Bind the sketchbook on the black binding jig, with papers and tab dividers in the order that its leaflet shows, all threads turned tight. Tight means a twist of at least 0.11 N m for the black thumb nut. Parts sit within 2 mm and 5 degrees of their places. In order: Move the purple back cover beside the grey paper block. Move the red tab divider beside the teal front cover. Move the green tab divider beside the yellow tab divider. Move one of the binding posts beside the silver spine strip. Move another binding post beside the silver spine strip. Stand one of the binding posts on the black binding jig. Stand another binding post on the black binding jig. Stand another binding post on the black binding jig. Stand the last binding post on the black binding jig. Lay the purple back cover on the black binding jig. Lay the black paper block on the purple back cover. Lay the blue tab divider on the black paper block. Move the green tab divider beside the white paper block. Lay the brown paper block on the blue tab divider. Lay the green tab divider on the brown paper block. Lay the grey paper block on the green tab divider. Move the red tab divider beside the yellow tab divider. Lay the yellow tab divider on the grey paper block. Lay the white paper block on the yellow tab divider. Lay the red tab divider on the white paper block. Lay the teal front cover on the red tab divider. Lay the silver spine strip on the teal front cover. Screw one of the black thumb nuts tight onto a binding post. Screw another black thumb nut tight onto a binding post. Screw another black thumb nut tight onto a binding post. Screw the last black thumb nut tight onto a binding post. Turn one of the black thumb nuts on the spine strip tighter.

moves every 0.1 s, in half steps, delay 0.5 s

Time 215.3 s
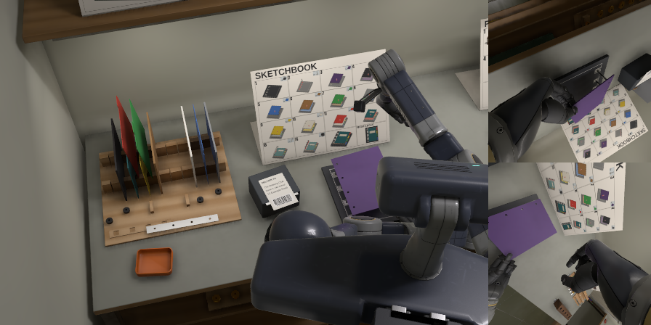C550 R595781513561575475472550582009t515530624i515564626m506544574r490540566l479539560e609752443 L595834487444486581513401493000t519459624i523446623m506448624r490459566l479461560e559795433

L498508498
L498508498
L498506498
hold
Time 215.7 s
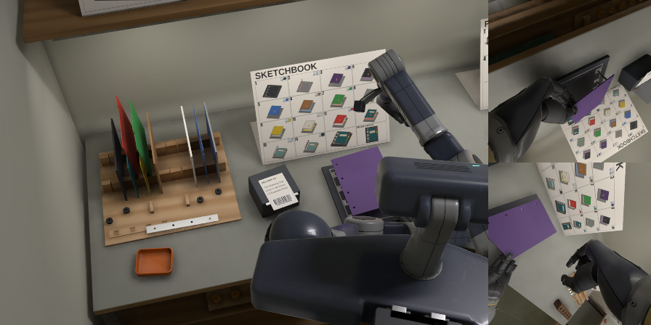C550 R595781513561575475472550582009t515530624i515564626m506544574r490540566l479539560e609752443 L595835487444486581513401493000t519459624i523446623m506448624r490459566l479461560e559795433

hold
hold
hold
hold
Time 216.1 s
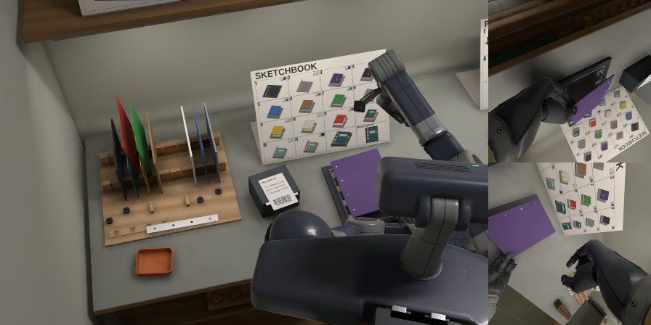C550 R595781513561575475472550582009t515530624i515564626m506544574r490540566l479539560e609752443 L595837487444486581513401493000t519459624i523446623m506448624r490459566l479461560e560795432

L498500498501500496500
L496500497502500488500
L492502497503500482500
L490502496503500478500
L492502497505500481500
L494502497504500486500
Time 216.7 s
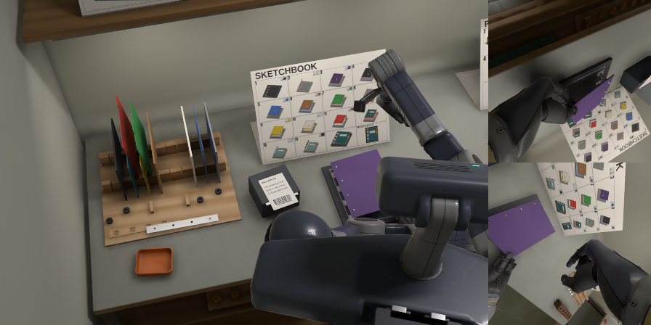C550 R595781513561575475472550582009t515530624i515564626m506544574r490540566l479539560e609752443 L595837487443487581512401493000t519459624i523446623m506448624r490459566l479461560e559795432

hold
hold
hold
Lt501482492i498511495m499500499
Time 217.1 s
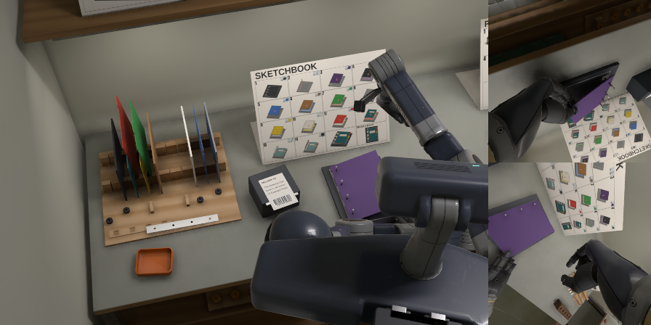C550 R595781513561575475472550582009t515530624i515564626m506544574r490540566l479539560e609752443 L594838487442494581497400491000t519459624i523446623m506448624r490459566l479461560e552799435

L500498498500500500500t500492497i499505498m499500500
Lt500501500i500499500m501500500
L500498500t500502500i500498500m501500500
L502498511500504500500t501503500i500497500m501498500
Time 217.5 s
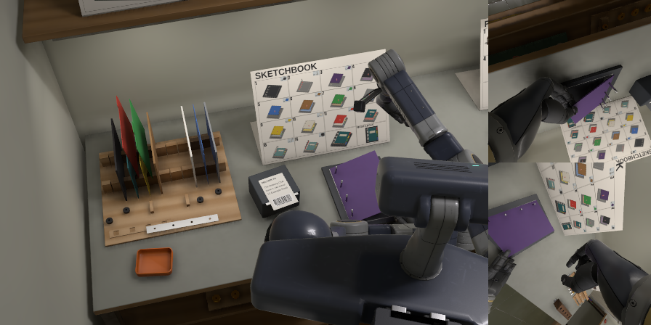C550 R595781513561575475472550582009t515530624i515564626m506544574r490540566l479539560e609752443 L594838487442495581495401490000t519458624i523446623m506448624r490459566l479461560e551800435

L511500522500508500500t500502500i500497500m500497500
L527500522500514500500t500502500
L544494515500522500500
L542474505500520500500i500501500
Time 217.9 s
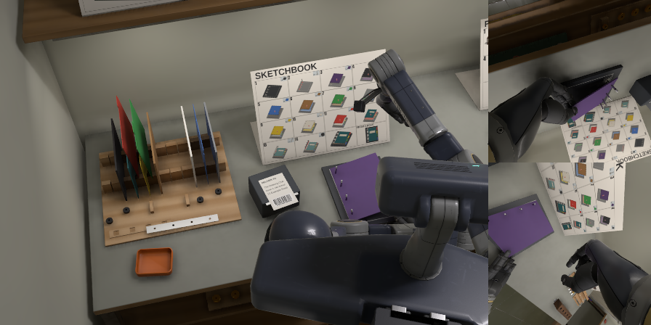C550 R595781513561575475472550582009t515530624i515564626m506544574r490540566l479539560e609752443 L594838487442495581495401490000t519461624i523444623m507446625r490459566l479461560e551800435

L527450496500512498500
L501430492t499502500i500500501m500497500
L475422492501502496500t498503500
L444430497502498490500t497503500i501499501
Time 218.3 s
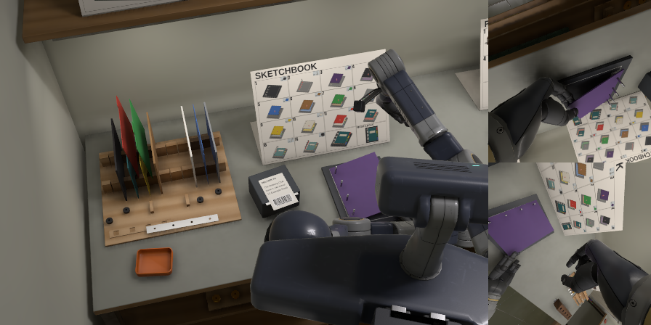C550 R595781514561575475472550582009t515530624i515564626m506544574r490540566l479539560e609752443 L600838492451495587494401491006t519463624i523441623m507444625r490459566l479461560e553798435

L418442503502496486500i501499501m500498500
L406450507502494486500t498501500
L403454509502494486500i500499501
L403454509504494485500e417520503
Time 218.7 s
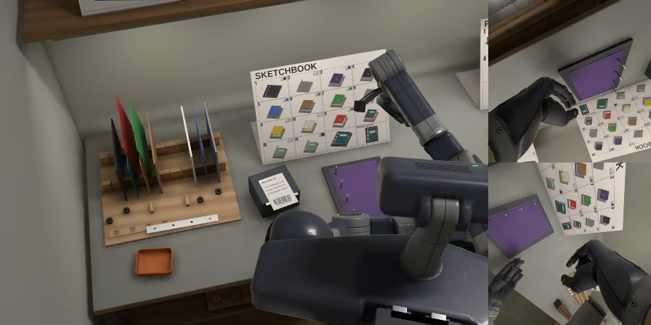C550 R595781513561575475472550582009t515530624i515564626m506544574r490540566l479539560e609752443 L601824491456496590491401491008t518465624i523441624m507441625r490459566l479461560e550797439

L404452507504494485500
L406454507503494484500
L406454507503494484500
L406454507502494486500
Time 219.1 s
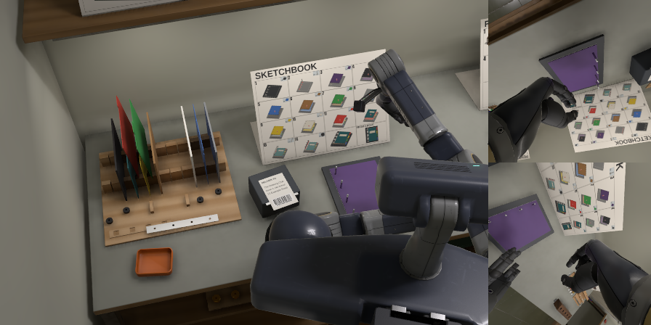C550 R595781514561575475472550582009t515530624i515564626m506544574r490540566l479539560e609752443 L582813493454501589480402490011t516466624i524440625m507440625r490459566l479461560e531803442

L406454507502496486500
L407454510503496484500
L407452510503494484500
L406452507503494484500
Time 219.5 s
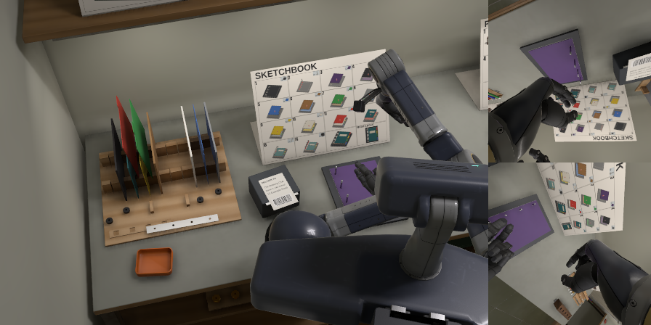C550 R595781513561575475472550582009t515530624i515564626m506544574r490540566l479539560e609752443 L561803495451505587468406488012t515466624i524440626m507439625r490459566l479461560e515808439

L406454507503494484500
L406460507503494484500
L404464507503496484500
L400470504501496482500
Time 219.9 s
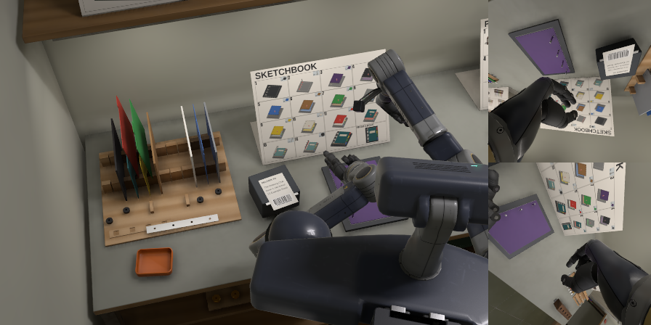C550 R595781513561575475472550582009t515530624i515564626m506544574r490540566l479539560e609752443 L540793497449510586457411485012t515466624i524440626m507439625r490459566l479461560e503810434

L398478504501494480500
L398488504503494480500
L398496502503494480500
L397504500503494480500
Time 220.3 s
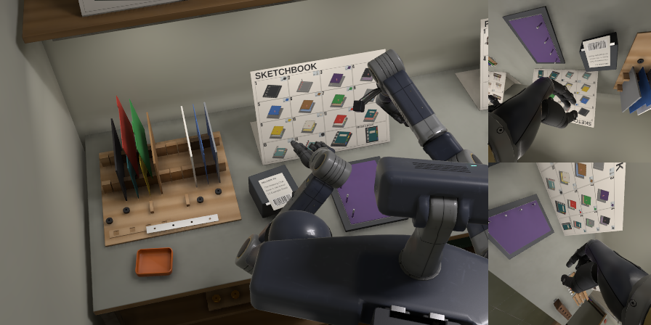C550 R595781514561575475472550582009t515530624i515564626m506544574r490540566l479539560e609752443 L518785499448516584447417483012t515466624i524440626m507439625r490459566l479461560e494811429

L397510498503494478500
L397512498503494478500
L397514500501494478500
L397514500501494478500
